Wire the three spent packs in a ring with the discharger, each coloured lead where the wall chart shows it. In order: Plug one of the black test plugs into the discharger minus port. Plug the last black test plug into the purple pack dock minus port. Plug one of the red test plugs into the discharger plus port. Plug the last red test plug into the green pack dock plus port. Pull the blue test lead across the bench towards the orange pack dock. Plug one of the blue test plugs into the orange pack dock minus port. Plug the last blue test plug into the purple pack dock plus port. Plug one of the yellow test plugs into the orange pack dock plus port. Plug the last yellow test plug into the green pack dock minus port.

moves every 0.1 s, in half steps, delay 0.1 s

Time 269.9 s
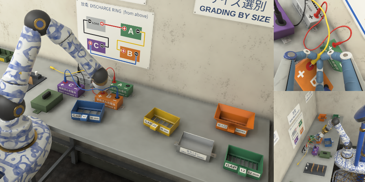C532 R466694560499568573599488512009t500485632i510506632m492506631e412592502

R503504500
R501504502
R500504500m500490496
R502504499
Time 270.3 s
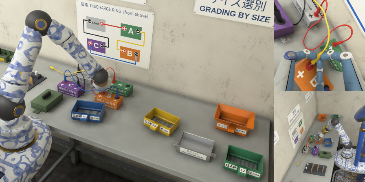C532 R467695560499568573599488512009t500485632i510506632m492506631e413592502

R502504499
R501506502
R500506500
R500498500i493489492m502489495
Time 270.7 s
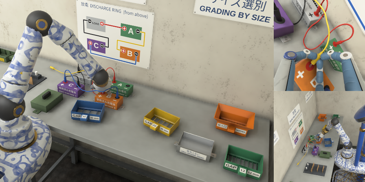C532 R467696560499568573599488512009t500485632i510506632m492506631e414593503

hold
Rm501489495
Ri494488492
hold
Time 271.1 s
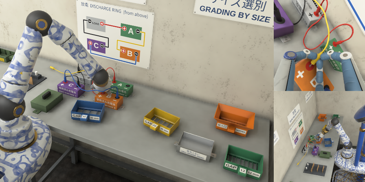C532 R467695560499568573599488512009t500485632i509506632m492506632e413592503

hold
R499502498
R499504498
R499502496t501513491i493488491m502489494
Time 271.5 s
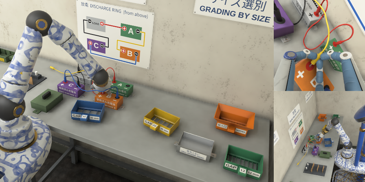C532 R467696560499568573599488512009t500485632i510506632m492506632e413592503

R500498490t501514490i491487489m503488493
R502494482497500500500i490487488m504487492
R503492476494500499500
R503494473492502499500
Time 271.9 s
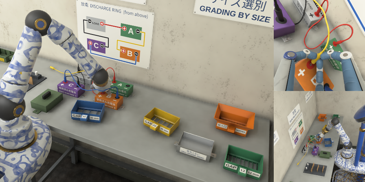C532 R467695558499569573599488513010t500484632i511505632m492506632e413592502

R503496473490502497500t500515491i483492487m514491486
R504500475490502497500
R503500480493502497500
hold
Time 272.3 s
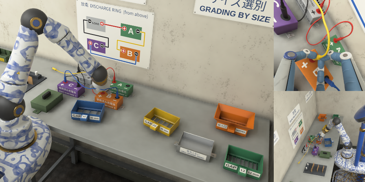C532 R467693554501572569598487512007t500484633i508506630m496507630e410590499

R502502496497500500500
hold
hold
Rt500519487i484490487m512488486
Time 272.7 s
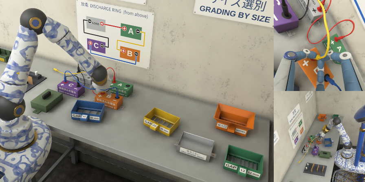C532 R467693553501573568598487512007t500484634i508506630m496507630e410589498

Rt500522482i480487481m517486480
R500502500t500523482i479487480m517485479
R500504500t500523481
R500508500
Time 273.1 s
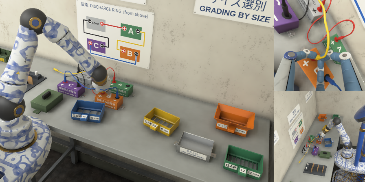C532 R467694553501573568598487512007t500484634i508505630m496507630e410589499

R502510499
R502512499
R502514499
R502516499
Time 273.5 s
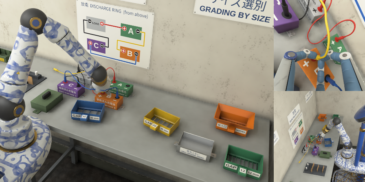C532 R467694554501573568598487512007t500484634i508506629m496508630e410590499

R503518500
R501520502
R501520502
R502524503
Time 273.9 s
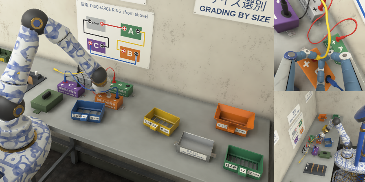C532 R467695554501573568598487512007t500485633i508506629m496508630e411590500

R502526503
R502528503
Rt500521485
R504502502500500500500
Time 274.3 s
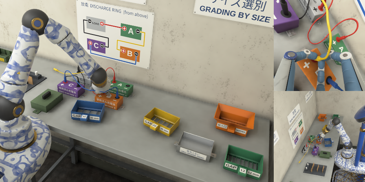C532 R466696554501573568598487512007t500486632i509506629m497508629e411591500

hold
hold
Rt500521483
hold
hold
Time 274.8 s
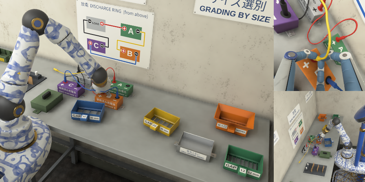C532 R467696554500573568599488512006t500485633i508505629m496507629e411591500

R501500502t500513492i487492491m510491490
R501498502t500501499i498499499m501499499
R501498502t500499500i501500500m499500500
R502494499i500499500m500500499
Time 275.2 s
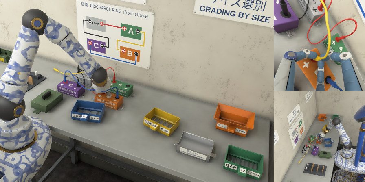C532 R467695554501573568598488512007t500484633i508506630m495508630e411590500

R504478485i501500500
R510456466t500500499m500501499
R518434446t500496499i505503500m493503501
R520420437t500496499i506503501m491502502
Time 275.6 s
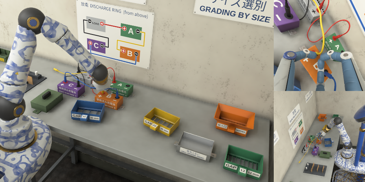C532 R468689550501573568598487512010t500483633i509506630m494508629e409588496

R513400449t500498500i506503502m491501502
R505382462498498494500i504502502m493501502
R489388481493482480500t500501500i502501502m494503502
R498498487502500499500t500502500i500500501m495505503 B500500500
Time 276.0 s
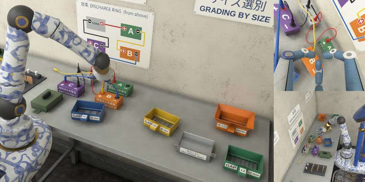C532 R469671547499572569598486516020t500480633i516509632m486507631e403584486

R498546511m499501501
hold
Rm502499500
hold
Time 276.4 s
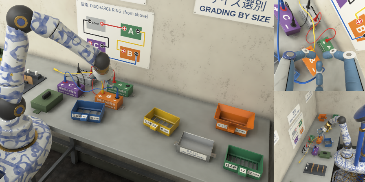C532 R469673547498571570598488515021t500482633i516509632m483510633e403584486

Rm501500500
hold
hold
hold
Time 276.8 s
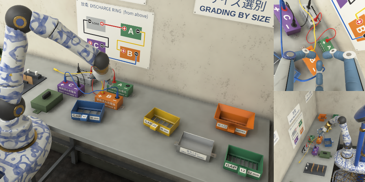C532 R468673547498571570598487515020t500482633i515509632m484509633e403584486

hold
hold
hold
R500474500490500500500t500499500i501500500m499500500
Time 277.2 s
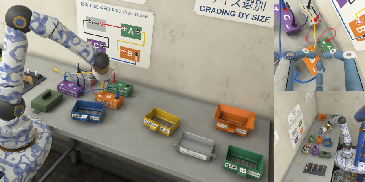C532 R468673547498571570598487515020t500482633i515509632m485509633e403584486

R496450505482496498500
R483440521476482487500
R471450539476468476500
R459468550481456469500
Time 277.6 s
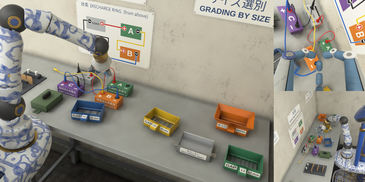C532 R467665548498579561596486522022t500481633i516509632m484509633e399582482

R455484554488450469500
R453494552491448470500
R451498552491446470500
R448500551492446471500
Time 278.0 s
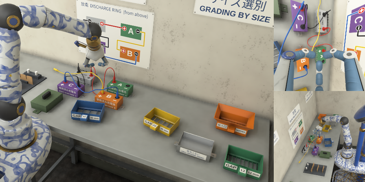C532 R457661559497586551577469556022t500481633i516509632m484509633e396582482

R448502551493446473500
R448502548493444473500
R448500548493444473500
R447500549493444476500
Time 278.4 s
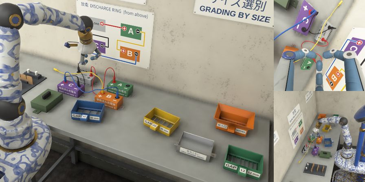C532 R446661570496589545539460583022t500481633i516509632m484509633e394582485

R447500549494444477500
R448502548494444477500
R448500548494442477500
R447500549493442480500
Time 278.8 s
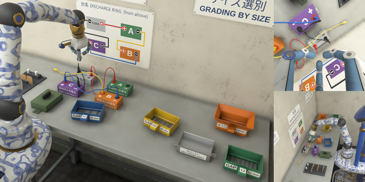C532 R434662580495592538493461592022t500481633i516509632m484509633e393583490

R447500549493442480500
R447502549495442482500
R448502548496442483500
R448502548494442485500
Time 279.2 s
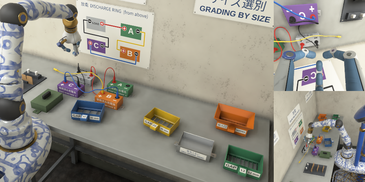C532 R422662590493595531449470581022t500481633i516509632m484509633e392586498

R447500549494440485500
R447500549495440486500
R448500548496440488500e490528548
R448502548496440488500
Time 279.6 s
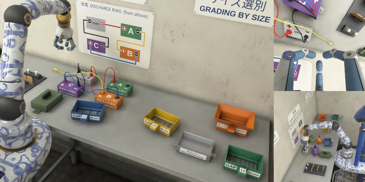C532 R409662602491597522413482546022t500481633i516509632m484509633e392590508

R447504549496440488500
R450508547498440490500
R455516544497438492500
R461528539497438492500
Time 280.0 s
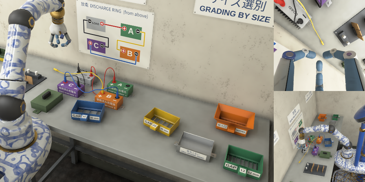C532 R398664612491598516400490502022t500481633i516509632m484509633e390598520

R467540533497440495500
R471550528498440497500
R476560524498438497500
R477566523498438497500
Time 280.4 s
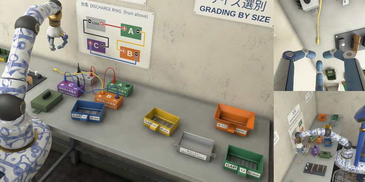C532 R390673618489599508410493457022t500481633i516509632m484509633e390608531

R479574522499440498500
R484586519499452498500
R488594514500464500500
R491582509500478500500
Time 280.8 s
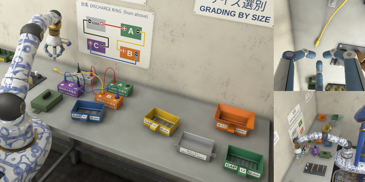C532 R386691622488599502434493425022t500481633i516509632m484509633e391619539

R497560502
R499530498
hold
R500500500
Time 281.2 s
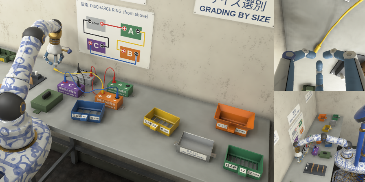C532 R385702623488599500439493421022t500481633i516509632m484509633e391624542

hold
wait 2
R502514499
R504530499503500500500
R503538500
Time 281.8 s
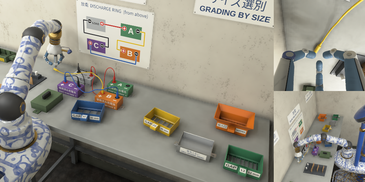C532 R385702623488599501439493421022t500481633i516509632m484509633e391624542

R502532499
R502520499
hold
hold
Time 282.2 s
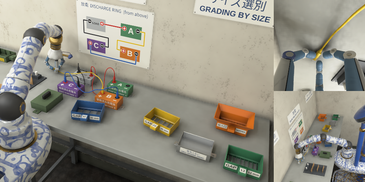C532 R386710623487599502439494421022t500481633i516509632m484509633e392625543

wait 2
R500500500
R500502500499502498500
R500504500
R500504500
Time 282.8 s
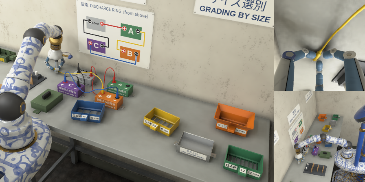C532 R386710623488599502438494422022t500481633i516509632m484509633e392625543

R500504500
R500506500
R500506500
R500504500
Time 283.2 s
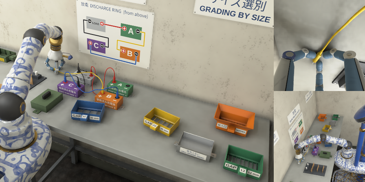C532 R386711623488599502438494422022t500481633i516509632m484509633e392626543

R500504500
R500506500
R500498500i500501501
Ri501501501
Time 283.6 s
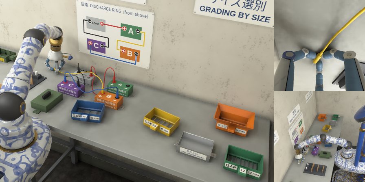C532 R386712623488599502438494422021t500481632i516509632m484509633e392626543

hold
hold
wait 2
R499502498t500505500i496497500m505497500
hold
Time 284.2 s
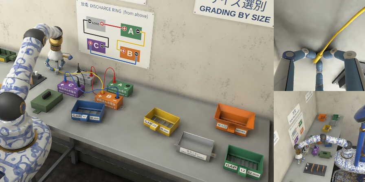C532 R386712623488599502438494422022t500481633i517510633m484509633e392626543

R500502500t500505500i496498500m505497500
Rt500500499i499499499m502499498
Rt500502498i497498497m504497496
Ri496497497
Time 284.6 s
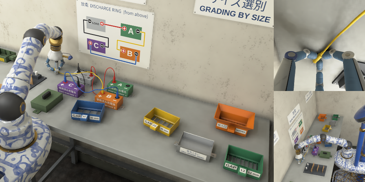C532 R386712623488599502438494422016t500484633i514508632m487508633e392626543

R500502500t500504498
Rm502498499
Rt500502499i499498499m501498500
Ri498497499
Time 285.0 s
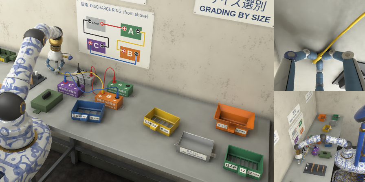C532 R386712623488599502438494422014t500485632i513508632m489507632e392626543

Rt500503499m502498499
Ri497497498m502497498
hold
hold
